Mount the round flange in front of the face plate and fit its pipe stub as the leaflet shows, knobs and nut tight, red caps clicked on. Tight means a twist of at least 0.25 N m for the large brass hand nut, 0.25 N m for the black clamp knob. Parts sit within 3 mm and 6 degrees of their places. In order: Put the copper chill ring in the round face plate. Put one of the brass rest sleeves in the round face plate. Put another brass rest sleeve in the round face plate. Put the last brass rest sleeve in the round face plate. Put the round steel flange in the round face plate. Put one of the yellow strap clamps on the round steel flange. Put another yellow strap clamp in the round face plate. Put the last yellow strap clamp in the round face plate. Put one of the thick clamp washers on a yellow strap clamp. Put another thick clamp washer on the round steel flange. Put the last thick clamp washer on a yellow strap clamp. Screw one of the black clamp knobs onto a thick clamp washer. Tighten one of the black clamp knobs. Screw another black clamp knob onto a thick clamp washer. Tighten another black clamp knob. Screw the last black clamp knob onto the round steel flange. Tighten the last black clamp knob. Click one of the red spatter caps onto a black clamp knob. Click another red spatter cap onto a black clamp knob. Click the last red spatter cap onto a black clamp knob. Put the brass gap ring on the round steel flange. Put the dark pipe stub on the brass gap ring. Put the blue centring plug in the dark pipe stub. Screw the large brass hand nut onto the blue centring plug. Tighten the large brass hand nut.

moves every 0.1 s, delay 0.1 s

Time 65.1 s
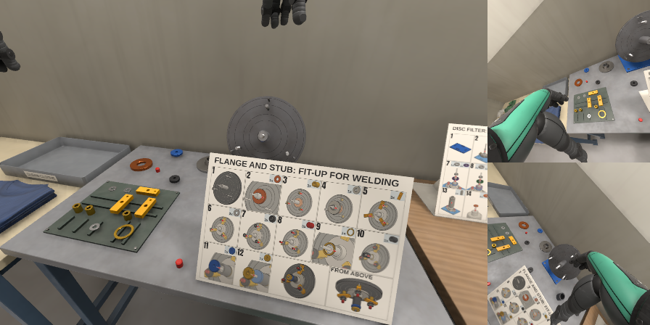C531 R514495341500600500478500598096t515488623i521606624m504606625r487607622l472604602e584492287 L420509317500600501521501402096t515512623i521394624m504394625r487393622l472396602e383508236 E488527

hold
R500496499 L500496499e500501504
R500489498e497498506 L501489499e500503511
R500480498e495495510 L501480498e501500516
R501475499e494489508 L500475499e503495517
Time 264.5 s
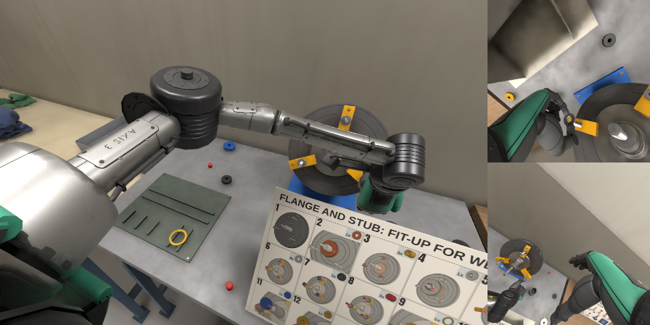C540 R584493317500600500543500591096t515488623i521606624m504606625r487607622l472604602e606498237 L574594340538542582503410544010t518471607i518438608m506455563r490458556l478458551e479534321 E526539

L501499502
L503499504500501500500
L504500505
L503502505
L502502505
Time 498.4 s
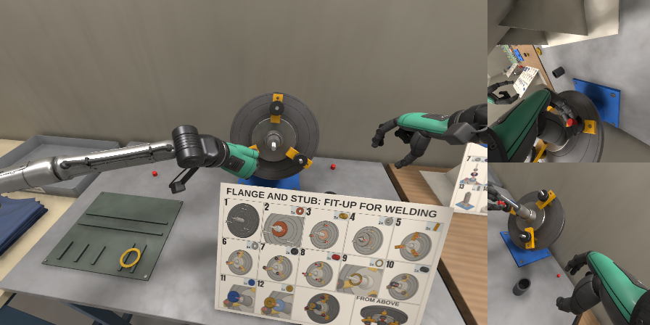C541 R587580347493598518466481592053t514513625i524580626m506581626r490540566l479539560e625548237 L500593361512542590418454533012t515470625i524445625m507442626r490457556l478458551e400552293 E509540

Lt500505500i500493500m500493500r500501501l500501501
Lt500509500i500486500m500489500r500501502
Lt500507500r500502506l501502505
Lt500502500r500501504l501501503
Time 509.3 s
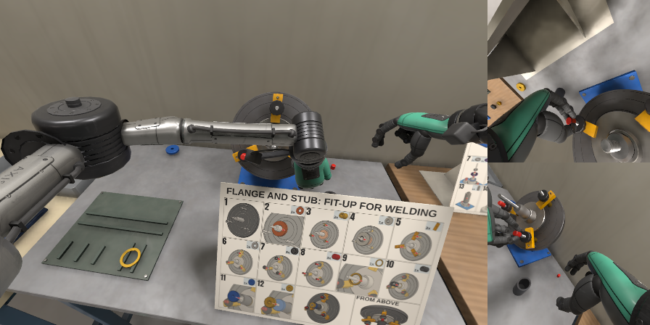C541 R587580347493598518466481592053t514513625i524580626m506581626r490540566l479539560e625548237 L538591354516541590473414544008t515465624i524444625m507440626r490457556l478458551e445542312 E509540

L500502504
L500501502
L500500502
hold
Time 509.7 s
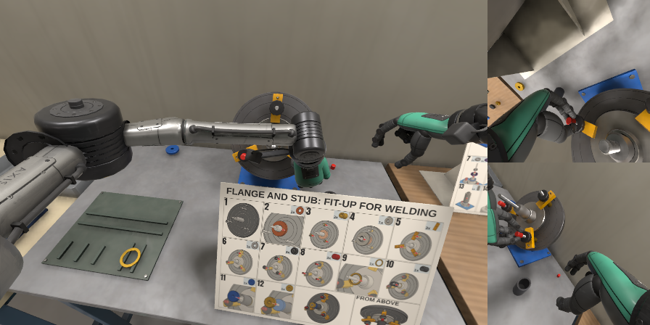C541 R587580347493598518466481592053t514513625i524580626m506581626r490540566l479539560e625548237 L538592355516541590473414544008t515465624i524444625m507440626r490457556l478458551e445542312 E509540

hold
hold
L500502504t502482494i499505498m499513494r500500501
L500503507t502477491i498508497m498515493
L500504509
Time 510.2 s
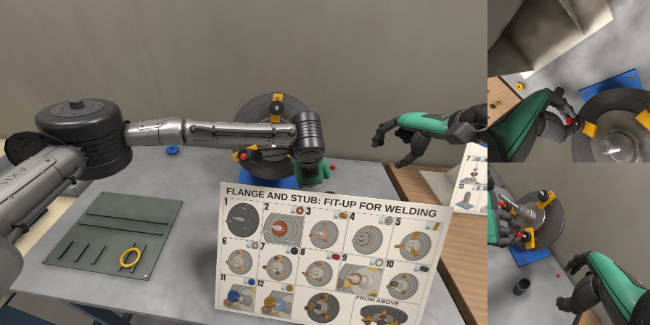C541 R587580347493598518466481592053t514513625i524580626m506581626r490540566l479539560e625548237 L538592356516541590473414544008t515465624i524444625m507440626r490457556l478458551e446543312 E509540

L500504508r500499499
L500503506t502479492m500515493
L500503506
hold
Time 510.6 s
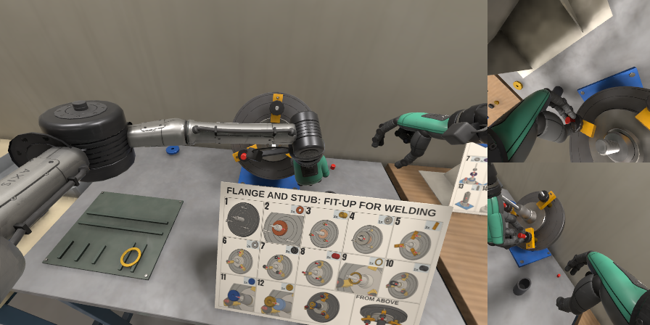C541 R587579347494598518466481592053t514513625i524580626m506581626r490540566l479539560e626548238 L539593358516541590473414544006t515464624i523445624m505441626r490457556l478458551e446543312 E509540

L499502504
L499500500
L498498497
L498498496
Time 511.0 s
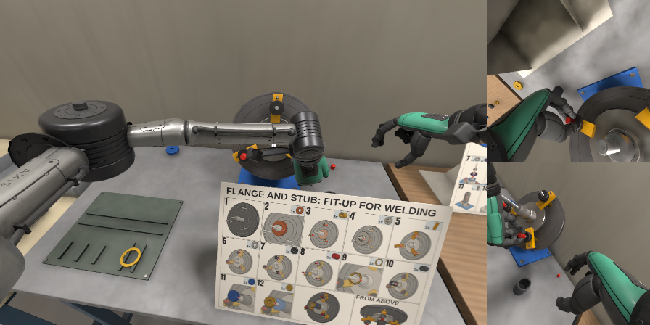C541 R587580347493598518466481592053t514513625i524580626m506581626r490540566l479539560e625548237 L538593357516541590473414544006t515464624i523445625m506440626r490457556l478458551e446543312 E509540

L498498496
hold
hold
Rt501505500i500495500m500494500 Lt500489496i499504498m500509496
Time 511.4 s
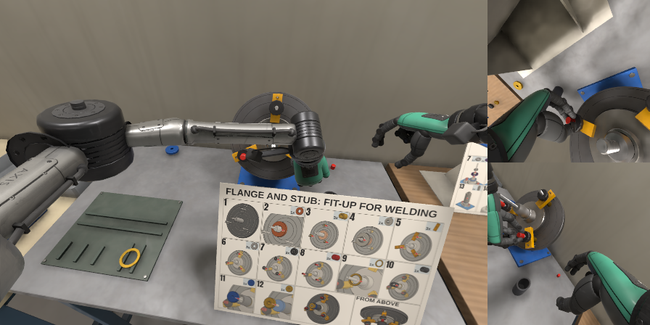C541 R587580347493598518466481592053t514513625i524580626m506581626r490540566l479539560e625548237 L538593357516541590473414544007t515463624i523444625m506440626r490457556l478458551e445543311 E509540

Rt501510500 Lt500501500i500501500m500501500
Rt500505500i500495500m500494500 Lt500501500i500499500m500499500
Rt500505500i500494500m500495500 Lt500501500i500499500m500499500
Rt500504499i500496499m500497499 Lt500502500i500498500m500499499
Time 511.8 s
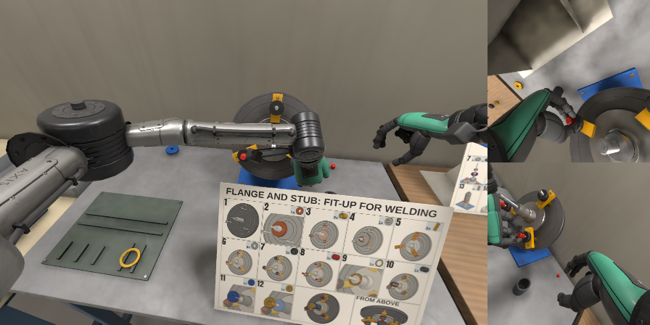C541 R587580347493598518466481592038t515520625i524574626m506573626r490540566l479539560e625548237 L538593356516541590473414544011t515466624i523443625m506437627r490457556l478458551e445543312 E509540

Rt501516496i499492498m500493497r500500498l500500498 Lt500502500i500497500m500499499
Rt500501500i500499500m500499500r500500501l501500500 Lt500508500i500491500m500493498r500502504l501502502
Rr500500501 Lt500509500i500490500m500491498r500501503l501503503
Rl500500501 Lm500495499r500502507l500502505
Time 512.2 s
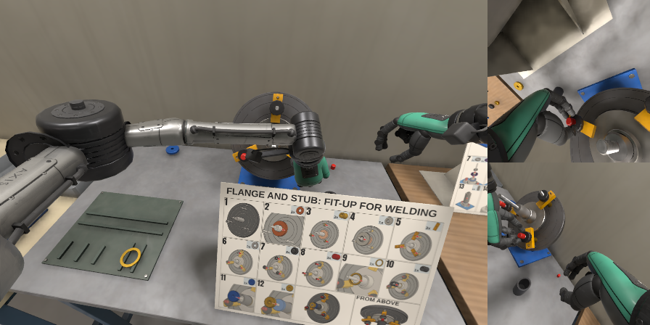C541 R587580347493598518466481592030t515525624i524570625m506570625r490540566l479539559e625548237 L538592356516541590473414544025t515473624i523434625m506431625r490458559l479460553e445543312 E509540

Lr500500504
Rt500499500 Lm501502500r500500504l501501503
Lr500500502l501500502
R505500499499503500500 L498494496r500500502
